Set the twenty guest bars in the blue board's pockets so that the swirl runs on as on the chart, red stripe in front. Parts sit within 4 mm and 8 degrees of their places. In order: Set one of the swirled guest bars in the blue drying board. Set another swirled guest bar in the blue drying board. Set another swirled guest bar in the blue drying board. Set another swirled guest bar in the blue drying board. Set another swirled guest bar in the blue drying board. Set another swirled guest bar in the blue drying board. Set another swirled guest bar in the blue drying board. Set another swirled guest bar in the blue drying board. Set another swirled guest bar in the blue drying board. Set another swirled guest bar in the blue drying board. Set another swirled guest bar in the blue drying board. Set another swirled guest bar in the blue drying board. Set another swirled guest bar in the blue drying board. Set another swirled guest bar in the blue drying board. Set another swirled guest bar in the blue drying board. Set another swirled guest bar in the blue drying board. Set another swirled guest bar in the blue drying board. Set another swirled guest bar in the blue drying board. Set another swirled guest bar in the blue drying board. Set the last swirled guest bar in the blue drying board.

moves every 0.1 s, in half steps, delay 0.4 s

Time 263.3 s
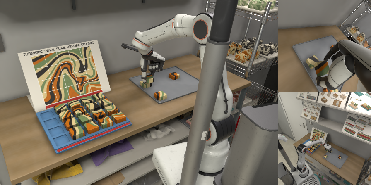C532 R519660553501600501551499586043t522522677i521610678m509563590r486560580l469559573e561557443

R408500446498490503500
R411500445498492503500
R408498446499492502500
R405498446499492502500
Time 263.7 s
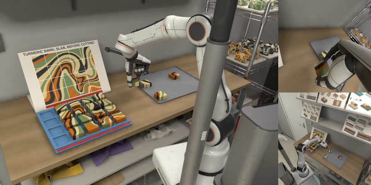C532 R496660540501600501545499589043t521522677i521610678m509563589r486560580l469560572e555557441

R408500446499492502500
R410500447499492502500
R410498447498492503500
R410498447498492503500
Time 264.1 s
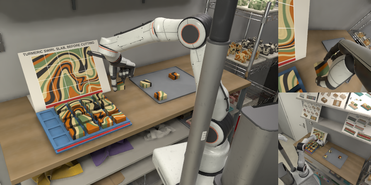C532 R475660528501600501540499592043t521522677i521610678m509563589r486560580l469560572e547560440

R411498448499492502500
R410498447499490502500
R410498447499490502500
R408498446499492502500
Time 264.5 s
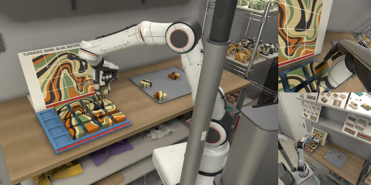C532 R455660516500600501535499594043t521522677i521610678m509563589r486560580l469560572e537564440

R408498446499492502500
R410498447499492502500
R411498448499492502500
R408500449500492503500
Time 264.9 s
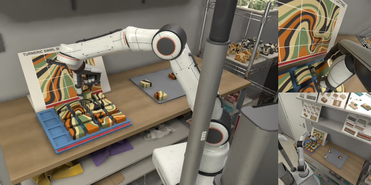C532 R437660506501600501529499596043t521522677i521610678m509563589r486560580l469560572e528568439

R411502448500492503500
R416506452499492502500
R426508459499492502500
R449512472499494504500
